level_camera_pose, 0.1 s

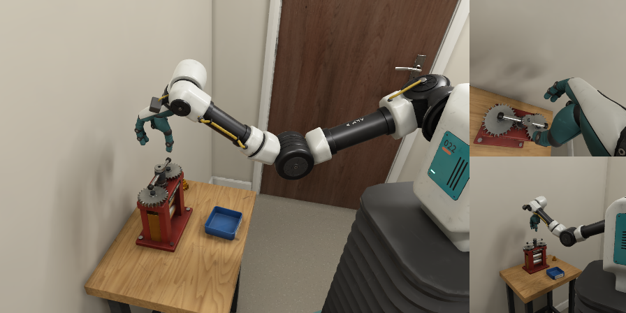R -191 468 723, 0 100 0, -89 0 45, 66, tips 15 6 125, 24 85 126, 6 88 125, -10 40 66, -22 39 59. Base. Camera 789, 3 57 82, 100 -4 0
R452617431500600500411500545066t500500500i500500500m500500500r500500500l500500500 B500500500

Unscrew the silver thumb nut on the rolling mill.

R452620431500600500418500558045t500511500i500489500m500488500
